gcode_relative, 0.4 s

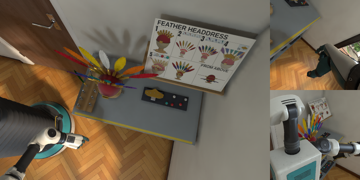R 227 -548 103, -7 -2 -100, 40 -92 -1, 54, tips 15 -1 124, 15 93 125, 7 43 74, -10 40 66, -21 39 60. Base. Camera 390 -817 1171, 24 14 -96, 54 -84 1

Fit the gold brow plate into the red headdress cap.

G91 G1 X-0.2 Y-0.4 Z-0.2
M100 (base) -31.7 -43.2 4.8
